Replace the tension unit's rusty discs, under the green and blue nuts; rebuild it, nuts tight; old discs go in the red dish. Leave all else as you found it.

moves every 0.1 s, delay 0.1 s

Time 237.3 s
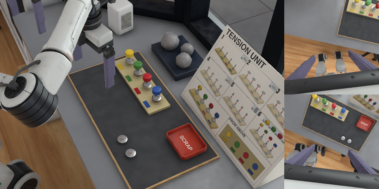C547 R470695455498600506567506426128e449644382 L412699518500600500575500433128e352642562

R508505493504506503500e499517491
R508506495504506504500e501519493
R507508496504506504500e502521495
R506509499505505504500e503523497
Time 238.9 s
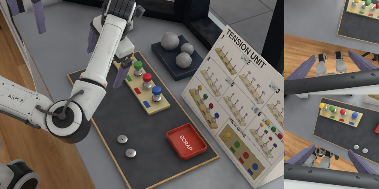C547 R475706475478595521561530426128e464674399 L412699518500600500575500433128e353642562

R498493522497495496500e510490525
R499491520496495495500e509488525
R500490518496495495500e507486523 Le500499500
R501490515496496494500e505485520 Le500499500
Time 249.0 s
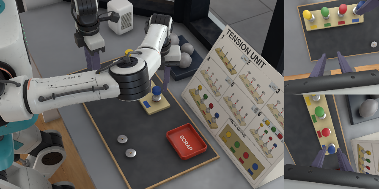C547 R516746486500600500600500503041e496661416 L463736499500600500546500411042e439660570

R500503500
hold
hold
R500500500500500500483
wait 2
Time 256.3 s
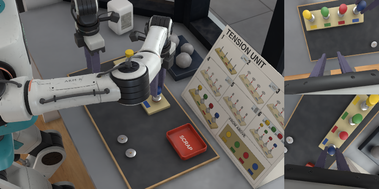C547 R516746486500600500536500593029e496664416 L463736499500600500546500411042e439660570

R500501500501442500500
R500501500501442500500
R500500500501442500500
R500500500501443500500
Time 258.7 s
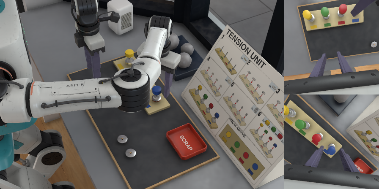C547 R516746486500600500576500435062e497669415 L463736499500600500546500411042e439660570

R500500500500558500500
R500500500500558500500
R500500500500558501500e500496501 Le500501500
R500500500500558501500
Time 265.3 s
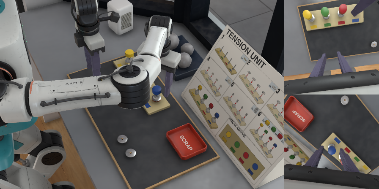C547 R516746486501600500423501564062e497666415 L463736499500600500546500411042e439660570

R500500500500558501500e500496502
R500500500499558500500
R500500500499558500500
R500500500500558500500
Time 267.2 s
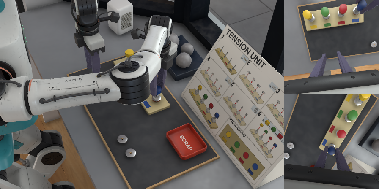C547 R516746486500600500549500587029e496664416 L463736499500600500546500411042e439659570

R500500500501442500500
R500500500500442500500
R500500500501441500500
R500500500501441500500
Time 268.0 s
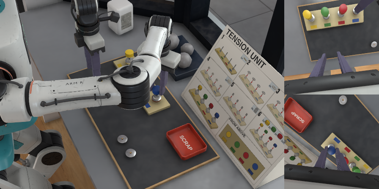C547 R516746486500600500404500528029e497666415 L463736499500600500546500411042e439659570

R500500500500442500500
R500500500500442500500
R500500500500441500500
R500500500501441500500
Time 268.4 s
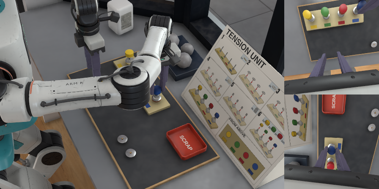C547 R516745486500600500419500442029e497667415 L463736499500600500546500411042e439659570

R500500500501442500500
R501500500500442500500
R501500500500442499500
R501500500501442499500
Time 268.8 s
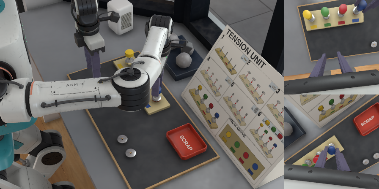C547 R516745486500600500494500400029e497668415 L463736499500600500546500411042e439659570

R500500500501442500500
R500500500500446500533
R500500500500465500500
R500500500501491500500
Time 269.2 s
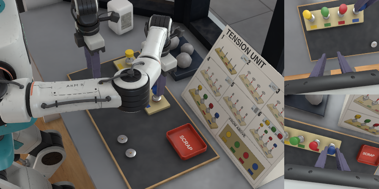C547 R516745486500600499563500423029e497669415 L463736499500600500546500411042e439659570

R501500500500522500500e501496499
R500500500500547500500
R500500501500557500500
R500500500500558500500
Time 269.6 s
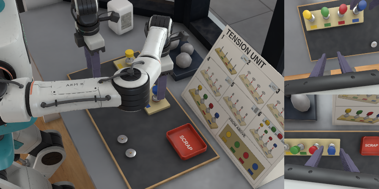C547 R516745486500600500511500401062e497668415 L463736499500600500546500411042e439659570

R500500500500558500500
R500500500500558500500
R500500500500558501500
R500500500500558501500e500496501 Le500501500
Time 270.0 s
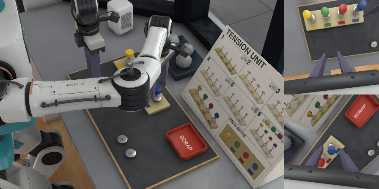C547 R516745486500600500429500430062e497668415 L463736499500600500546500411042e439659570

R500500500500558500500
R500499500499558500500
R500500500500558500500
R500500500500558500500
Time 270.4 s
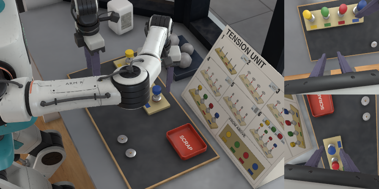C547 R516745486500600500401500512062e497666415 L463736499500600500546500411042e439660570

R500500500500558500500
R500500500500558500500
R500500500500558501500
R500500500500558501500e500496503
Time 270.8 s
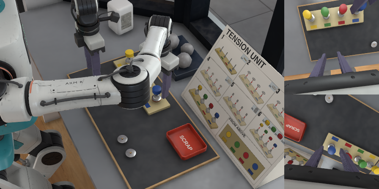C547 R516745486500600500447500585062e497666415 L463736499500600500546500411042e439660570

R500500500499558500500
R500500500499558500500
R499500500500558500500
R500500500500558500500
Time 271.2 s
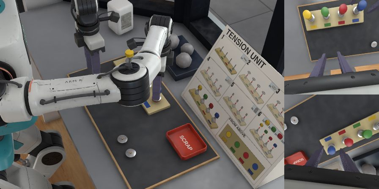C547 R516745486500600500533500594062e497664415 L463736499500600500546500411042e439660570

R500500500500558500500
R500500500500558500463
R500500500499558501500e499494503
R500500500499554501500
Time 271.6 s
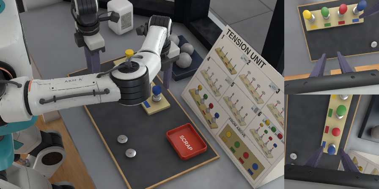C547 R516746486500600500595500533049e496663416 L463736499500600500546500411042e439660570

R500500501500533500500
R501500500500511500500
hold
hold
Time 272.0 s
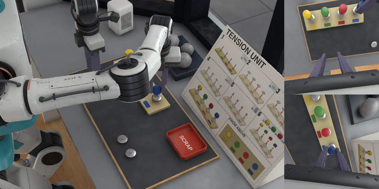C547 R516745486500600500600500503029e496662416 L463736499500600500546500411042e439660570

hold
hold
R500500500500475499500
R500500500501450499500
R500500500501443500500
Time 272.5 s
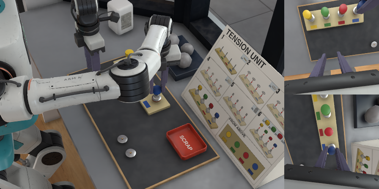C547 R516745486500600500595500530029e496662416 L463736499500600500546500411042e439660570

R501500500500442500500
R501500500500442499500
R501500500501442499500
R501500500501442500500
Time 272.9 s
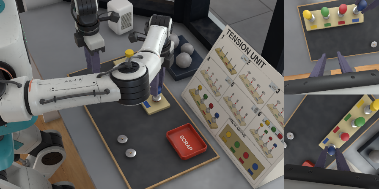C547 R516745486500600499526501597029e496664416 L463736499500600500546500411042e439660570

R501500500501442500500
R501500500501442499500
R501500500501442499500
R501500500501442500500
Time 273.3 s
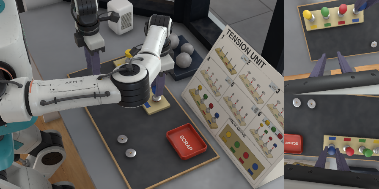C547 R516745486501600499441501581029e497666415 L463736499500600500546500411042e439660570

R501500500501442501500e500499499
R501500500501442500500
R500500500501443500500
R500500500500443500500
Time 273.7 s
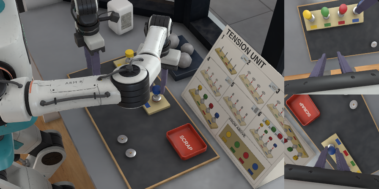C547 R516745486500600500400500505029e497666415 L463736499500600500546500411042e439660570

R500500500500442500500
R500500500500442500500
R500500500501442500500
R500500500501442500500
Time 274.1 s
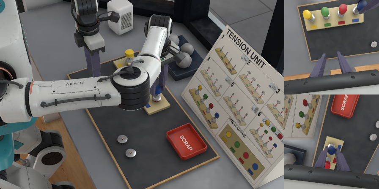C547 R516745486500600500433500425029e497667415 L463736499500600500546500411042e439660570

R500500500500442500500
R500500500500442499500
R500499500501442500500
R500499500500442500500
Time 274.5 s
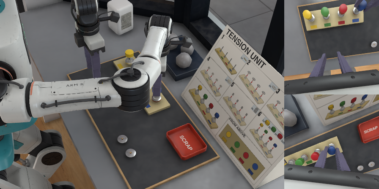C547 R516745486500600500516500401029e497668415 L463736499500600500546500411042e439660570

R500498500501442500500
R500498500501442500500
R500498500500446500500e500497500
R500499500500467499500
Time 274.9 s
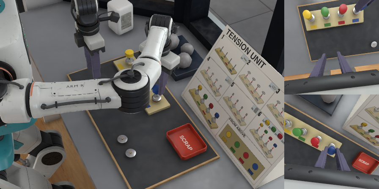C547 R516744486500600500586500449029e497668414 L463736499500600500546500411042e439659570

R500499500500489499500
hold
R500500500
R500499500
R500493500
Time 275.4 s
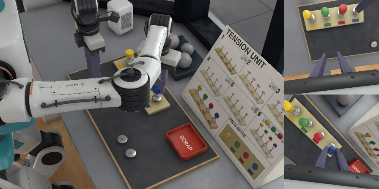C547 R516744486500600500591500458029e497668414 L463736499500600500546500411042e439659570

R500488499500501500500
R499488492500505500500
R497491482500510501500 L502500500
R495495469500513501500 L510501498
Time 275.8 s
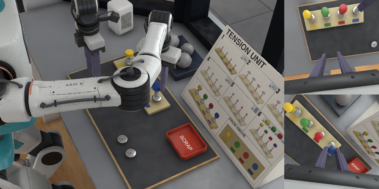C547 R516740484501600500588499453029e497665410 L463736499500600500546499411042e439659570

R493498459500513500500 L520502495
R492500454500513500500 L533503492
R492500452499513501500 L543503491
R492500452499513501500 L548504490
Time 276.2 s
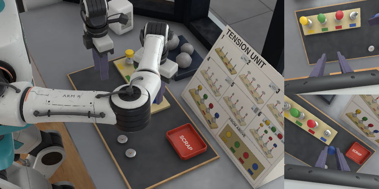C547 R513739465501600501577500436029e496664389 L474737496500600500546500411042e444661563

R492501454499513501500 L549504489
R493506458499512501500e487500462 L549504489
R495514465499512501500e488502470 L549504489
R497527478500513501500 L549504489
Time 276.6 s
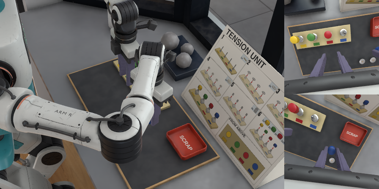C547 R509741446501600500563500422029e490665372 L496738492499600500546500411042e452664549

R499538490500513500500 L547504490
R499538497499513500500 L538503492
R500531500500512500500 L526502494
R500519501 L514501497
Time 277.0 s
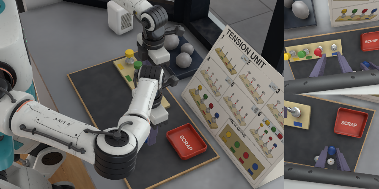C547 R508756442500600500546500411029e490672372 L514740488499600500546500411042e457667534

R500509500500502499513
R500503500
hold
hold
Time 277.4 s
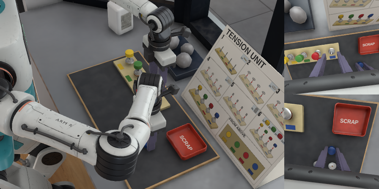C547 R509760442501600500542499409029e490673372 L516740487500600500546500411042e457667533

L500500500501500500500
hold
hold
hold
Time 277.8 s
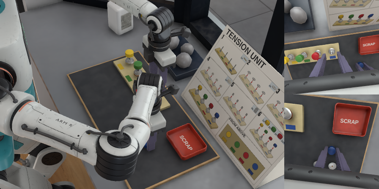C547 R508760442501600500542499409042e490673372 L516740487500600501546500411042e457667533

hold
hold
L500510499
L500522499
L500529500
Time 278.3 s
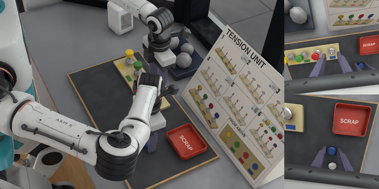C547 R508760442501600500542499409042e490673372 L516743487500600500546500411042e457670532

L499529500
L499520500
L500509500
L500503500
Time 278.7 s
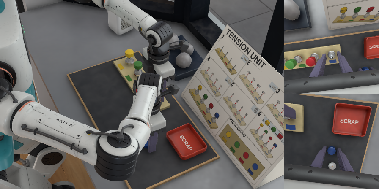C547 R509760442501600500542499409042e490673372 L516754487500600501546500411042e457674532

L500501500
L500500500499500500486
L500500500
hold
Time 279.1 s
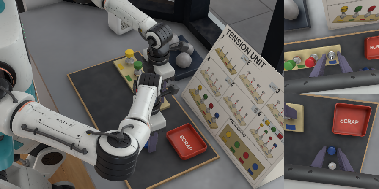C547 R509760442501600500542499409042e490673372 L516754487500600500546500411042e457675532

hold
hold
hold
L500492500500500500496
L500484500
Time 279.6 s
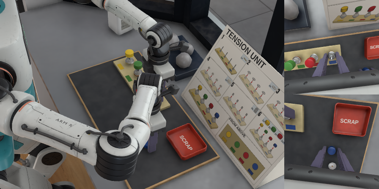C547 R509760442501600500542499409042e490673372 L516754487500600500546500411031e457674532

L500480500
R500499500 L500478500
R500492500 L500477500
R500484500 L498479500
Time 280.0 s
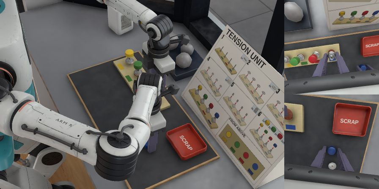C547 R508759442500600500542499409042e490672372 L516744487500600500546500411031e457669533

R500475500 L493482502
R500469500 L485486504
R500470500 L471491507
R500475501500500501500e500488501 L459496510
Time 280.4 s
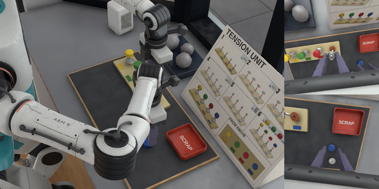C547 R508748442501600500542500409042e489667370 L511737488501600500546499411031e455665541

R501480508e503489507 L452498511
R503486518e507492516 L449499511
R505493533 L448500512e483492531
R508498546 L448499512
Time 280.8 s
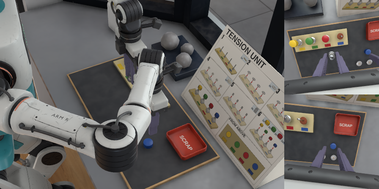C547 R509740447500600500542500409042e492664378 L489736493502600500546499411031e447661558

R508501551 L450498511
R508501552 L453499511
R509501553 L462499508
R508501551 L474500506
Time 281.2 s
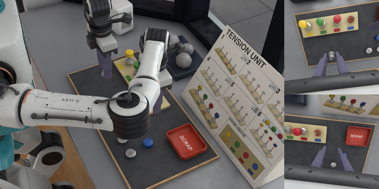C547 R513740470500600499542499409042e497665401 L468735498501600499546499411031e440660568

R507501540 L487500503
R505501528
R503501514
hold
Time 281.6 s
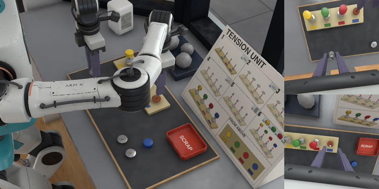C547 R516740486500600499542499409042e497666415 L463735499500600500546500411031e439660569

R501500500
hold
R500501500
R500507500
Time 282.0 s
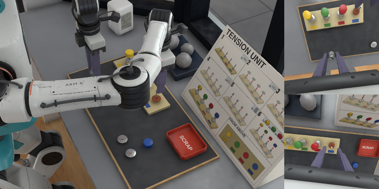C547 R516740486500600500542500409042e497666414 L463735499500600500546500411031e439660569

R500514500
R500520500
R501524500
R501525499
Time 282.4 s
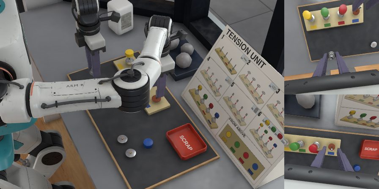C547 R516749486500600500542500409042e497670415 L463735499500600500546500411031e439660569

R501522500
R500515500
R500507500
R500503500
